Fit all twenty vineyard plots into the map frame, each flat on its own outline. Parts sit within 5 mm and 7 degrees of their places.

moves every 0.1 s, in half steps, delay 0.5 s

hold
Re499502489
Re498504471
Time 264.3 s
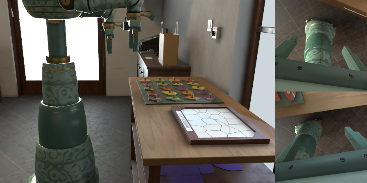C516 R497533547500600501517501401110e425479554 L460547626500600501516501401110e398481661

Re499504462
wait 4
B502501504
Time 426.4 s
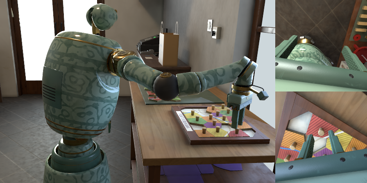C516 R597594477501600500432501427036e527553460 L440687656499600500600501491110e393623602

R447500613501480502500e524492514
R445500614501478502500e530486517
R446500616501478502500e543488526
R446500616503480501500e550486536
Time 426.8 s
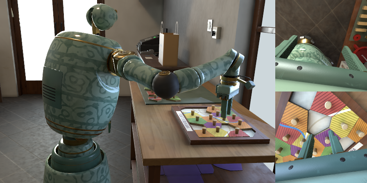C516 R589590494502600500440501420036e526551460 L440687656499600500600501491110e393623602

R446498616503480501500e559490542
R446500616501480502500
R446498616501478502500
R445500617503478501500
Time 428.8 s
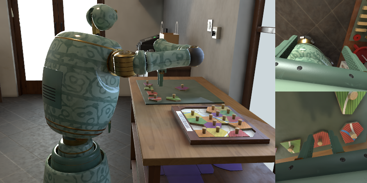C516 R533591612500600500510500401036e566539544 L440687656499600500600501491110e393623602

R488504528502496499500
hold
hold
hold
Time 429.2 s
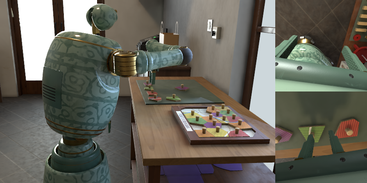C516 R523594633500600500523500403036e558542567 L440687656499600500600501491110e393623602

R498508501
R497518499
R499526498
R499528498
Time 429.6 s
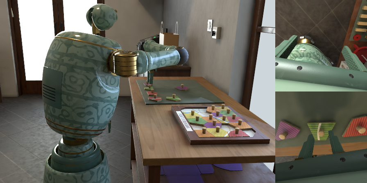C516 R521595638500600500525500403036e554543573 L440687656499600500600501491110e393623602

R500522500
R500514500500500500464
hold
hold
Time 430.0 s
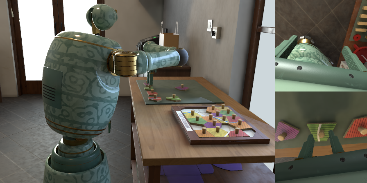C516 R521597638500600501525500403036e554544573 L440687656499600500600501491110e393623602

hold
R499496498
R499486498
R499470498
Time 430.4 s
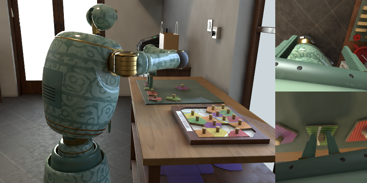C516 R521602638500600500525500403015e554547573 L440687656499600500600501491110e393623602

R503452494500496500500e503478494
R511442482500492500500
R522448462500482500500
R535460443500472500500
R548478422498462501500
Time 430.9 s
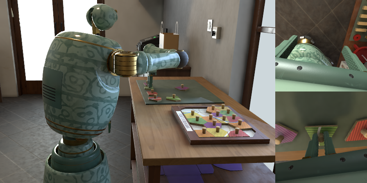C516 R521600638500600501525500403014e554547573 L440687656499600500600501491110e393623602

R558492407498456501500
R563500397498452501500e539526395
R564500394497450499500e532530390
R564502394497450499500
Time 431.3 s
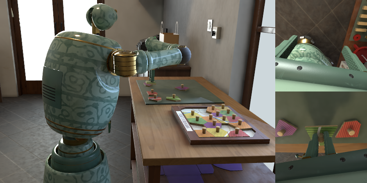C516 R524589632500600501534501406014e556541569 L440688656499600500600501491110e393623602

R564500394497448499500
R564500394497448499500
R565500396499450498500
R565500396497450499500
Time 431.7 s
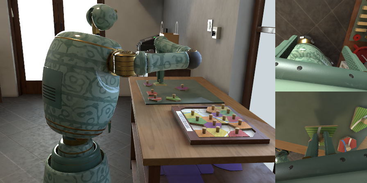C516 R536588613500600501562501422014e565543550 L440688656499600500600501491110e393623602

R564500394497450499500
R564500394497448499500
R564500394500450500500
R564502394500450500500
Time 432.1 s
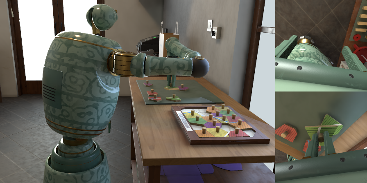C516 R549588592500600501586501450014e567548526 L440687656499600500600501491110e393623602

R562504398497452499500
R554506409497456499500
R545506426499464498500
R530508448499474498500
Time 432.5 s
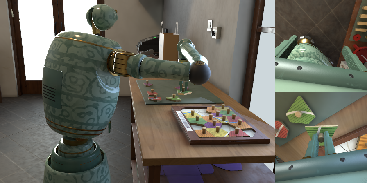C516 R563588570500600501599500484014e563549502 L440687656499600500600501491110e393623602

R519510469499484498500
R508510486
R502508496500498500500
R500506500
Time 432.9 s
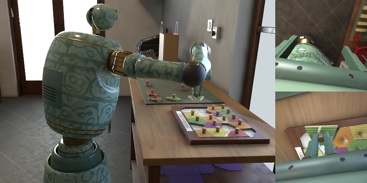C516 R575589551500600501599500517014e553547484 L440687656499600500600501491110e393623602

R500504500
hold
R497500499
hold
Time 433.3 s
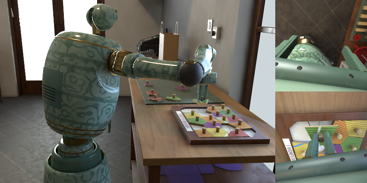C516 R579591545501600500596499527014e549545479 L440687656499600500600501491110e393623602

hold
R498508501
R497518499
R497524499
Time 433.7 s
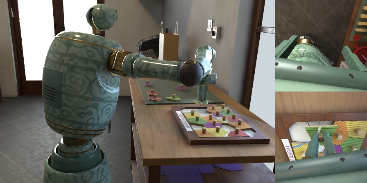C516 R579592545501600500596499527014e549545479 L440687656499600500600501491110e393623602

R497524499
R497520499
R500514500
R503510501
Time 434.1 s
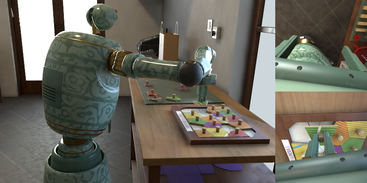C516 R579593545500600500596500527014e549545479 L440687656499600500600501491110e393623602

R504510502
R501508502
R501506502
R500502500
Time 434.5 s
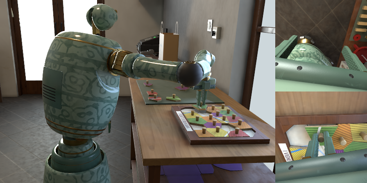C516 R579598545501600500596499527014e549545478 L440687656499600500600501491110e393623602

hold
hold
R500498500500502500522
hold
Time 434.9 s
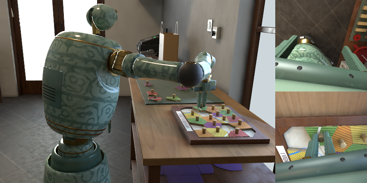C516 R579600545501600500596499527014e549546478 L440687656499600500600501491110e393623602

hold
R497500499
R497496499
R499486498
R499474503
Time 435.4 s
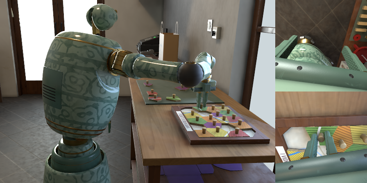C516 R579600545501600500597499526034e549546479 L440687656499600500600501491110e393623602

R494462510
R483458526500502500500
R469464547500506500500
R457478570500510500500
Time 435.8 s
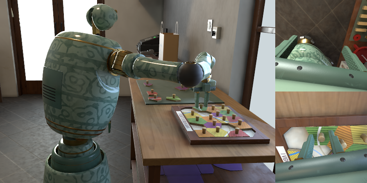C516 R579600545500600500597499526036e549546479 L440687656499600500600501491110e393623602

R445494593500514500500
R434508607501516502500
R430514611501518502500
R433514605500516500500
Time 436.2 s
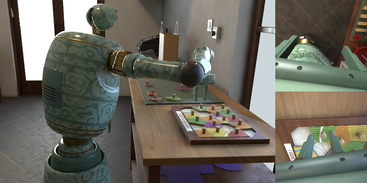C516 R577592549501600501597499525036e551546480 L440687656499600500600501491110e393623602

R441512594500514500500
R453512575501512502500
R469510550503508501500
R481506527503504501500
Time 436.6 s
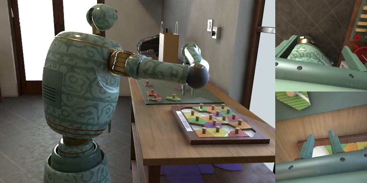C516 R565592569500600500599500515036e560551495 L440687656499600500600501491110e393623602

hold
hold
R500500500
hold
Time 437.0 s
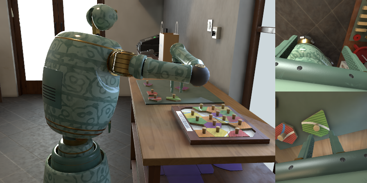C516 R553594587500600500600500505036e566555515 L440687656499600500600501491110e393623602

R500502500
R500510500
R501518497
R499526498
R500526500
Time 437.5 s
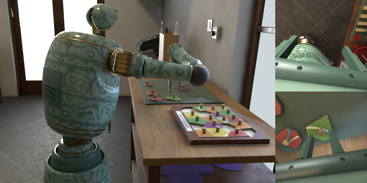C516 R552595589500600501600500504036e566555519 L440687656499600500600501491110e393623602

R500520500
R500512500500500500464
hold
hold
